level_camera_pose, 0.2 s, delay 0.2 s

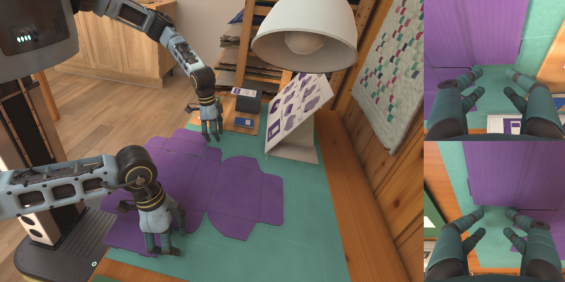R -57 514 305, 28 96 -5, 19 0 98, 34, tips 19 -25 132, 19 25 132, -19 24 131, -19 -24 131. L 46 513 742, 25 97 -6, 23 0 97, 36, tips 19 26 131, 19 -26 132, -19 -25 131, -19 25 131. Base. Camera 1246, 4 59 81, 100 -7 0
R486629326528596495519500598034t500500500i500500500m500500500r500500500 L511628435525597494523500597036t500500500i500500500m500500500r500500500 B500500500

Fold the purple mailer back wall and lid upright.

R493616326543590506489498599031t500501500i500499500m500499500r500501500 L501619422531593481549501587041t500503500i500498500m500497500r500503500
